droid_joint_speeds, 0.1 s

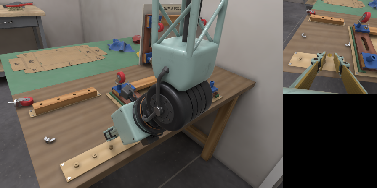R joints -23 49 137 -159 45 3, 723 201 869, 64 0 -77, -1 -100 0, 34. Torso joints 180. Base. Camera 358 417 1297, 64 -55 -54, -62 -78 7

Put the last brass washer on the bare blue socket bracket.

[0.12, -0.16, -0.33, 0.12, -0.95, -0.36, 0.81, 0.000, 0.000, 0.000, 0.00]
